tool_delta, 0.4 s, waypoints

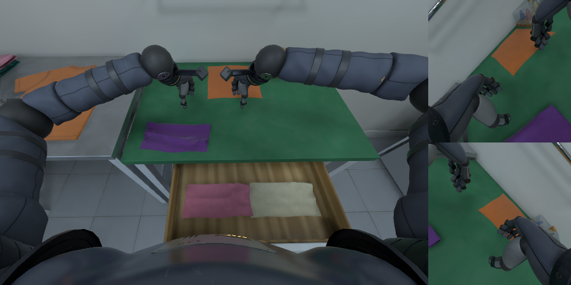R 92 411 459, 0 100 0, -24 0 97, 56, tips 15 11 124, 21 82 125, 4 82 126, -13 83 122, -28 85 109. L -98 411 457, 0 100 -1, -20 -1 -98, 56, tips 15 -11 124, 21 -82 125, 4 -83 125, -12 -83 122, -28 -85 109. Base. Head 0 57. Camera 1262, 0 84 54, 100 0 0

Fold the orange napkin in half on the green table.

R389598530499500501501t500500500i500500500m500500500r500500500l500499500 L562369529501500501499t500500500i500500500m500500500r500500500l500501500 B500500500
